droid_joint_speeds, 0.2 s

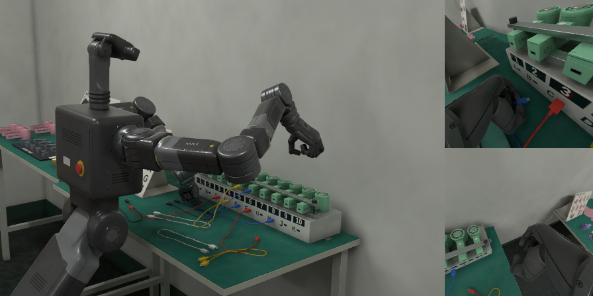R joints 102 76 -76 106 -109 92 -99, 472 -427 321, 14 26 -96, 65 -75 -11, 11, tips 17 29 106, 18 66 107, 6 43 74, -10 41 66, -22 39 60. L joints 92 20 -130 101 -133 82 -3, 500 154 -3, 38 -14 -91, -34 -94 0, 1, tips 18 -34 106, 19 -57 108, 6 -44 64, -10 -41 58, -22 -41 52. Torso joints 296. Base. Camera -779 -1593 776, 60 76 -25, 78 -62 1

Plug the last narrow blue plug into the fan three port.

[0.00, 0.00, 0.00, 0.00, 0.00, 0.00, 0.00, 0.88, 0.000, 0.000, 0.000, 0.000, 0.000, 0.000, 0.000, 0.000, 0.000, 0.000, 0.000, 0.000, 0.000, 0.000, 0.000, 0.13, 0.05, 0.05, 0.12, 0.09, 0.07, -0.05, 1.00, 0.000, 0.015, 0.012, -0.002, -0.009, 0.009, 0.000, -0.005, 0.001, 0.000, -0.002, -0.006, 0.000, 0.000, 0.000, 0.000, 0.000, 0.000, 0.00]
